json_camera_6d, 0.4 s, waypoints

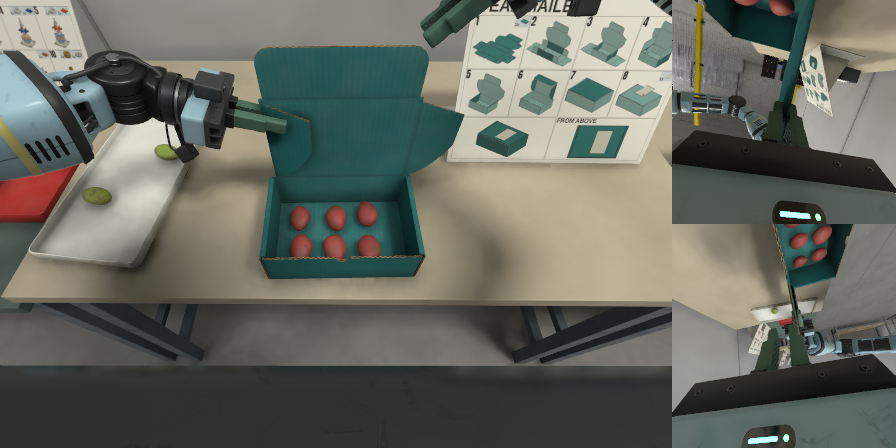R 119 -237 388, -71 38 60, -1 84 -54, 15. L -85 -151 474, 97 15 22, 0 -84 55, 7. Base. Camera 1299, 0 -54 -84
{"right": {"position": [0.119, -0.237, 0.388], "rotation": [0.708, 0.390, 0.588, -0.014, 0.841, -0.541], "gripper": 0.015}, "left": {"position": [-0.085, -0.151, 0.474], "rotation": [-0.261, 0.526, 0.810, 0.005, -0.838, 0.546], "gripper": 0.007}, "base": [0.000, 0.000, 0.000]}

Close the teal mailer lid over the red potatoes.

{"right": {"position": [0.164, -0.210, 0.438], "rotation": [0.629, 0.430, 0.648, -0.014, 0.840, -0.543], "gripper": 0.000}, "left": {"position": [-0.085, -0.152, 0.475], "rotation": [-0.263, 0.524, 0.810, 0.003, -0.839, 0.544], "gripper": 0.000}, "base": [0.000, 0.000, 0.000]}
